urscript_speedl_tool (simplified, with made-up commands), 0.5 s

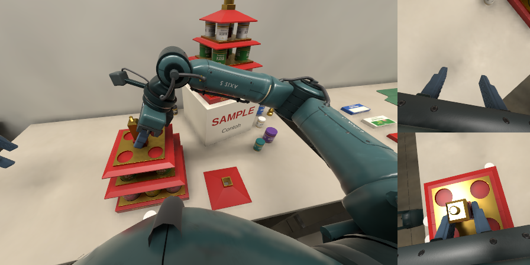R -159 260 247, -54 84 -10, -18 0 98, 30. L -516 290 216, 13 98 11, 64 0 -77, 61. Base. Head -10 44. Camera 1198, 0 69 72, 100 0 0

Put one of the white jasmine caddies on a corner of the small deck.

right: speedl(in_tool([0.051, 0.000, -0.079, 0.00, 0.00, 0.00]), a=5)
right: rq_move(163)
left: speedl(in_tool([0.150, 0.025, 0.037, -0.07, 0.03, 0.37]), a=5)
left: rq_move(127)
set_base([0.000, 0.000, 0.000])
set_head([0.00, 0.00])
